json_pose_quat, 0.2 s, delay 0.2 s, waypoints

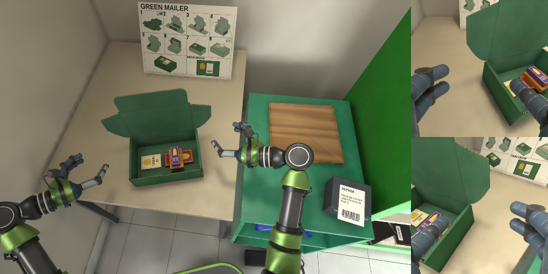R 565 -219 179, 83 41 -38, 44 -90 0, 74, tips 0 -46 146, 12 45 146, -12 45 146. L 564 214 179, 80 -47 -38, -50 -86 0, 74, tips 0 47 145, 12 -45 147, -12 -45 147. Base. Camera 193 -94 859, 49 -7 -87, -21 -98 -4
{"right": {"position": [0.565, -0.219, 0.179], "rotation": [0.126, -0.808, -0.187, -0.544], "gripper": 0.074, "thumb": [0.000, -0.046, 0.146], "index": [0.012, 0.045, 0.146], "middle": [-0.012, 0.045, 0.146]}, "left": {"position": [0.564, 0.214, 0.179], "rotation": [0.148, 0.801, -0.216, 0.539], "gripper": 0.074, "thumb": [0.000, 0.047, 0.145], "index": [0.012, -0.045, 0.147], "middle": [-0.012, -0.045, 0.147]}, "base": [0.000, 0.000, 0.000]}

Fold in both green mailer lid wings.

{"right": {"position": [0.564, -0.219, 0.230], "gripper": 0.075, "thumb": [0.000, -0.047, 0.146]}, "left": {"position": [0.563, 0.214, 0.230], "rotation": [0.147, 0.801, -0.215, 0.538], "gripper": 0.075}, "base": [0.000, -0.001, 0.001]}
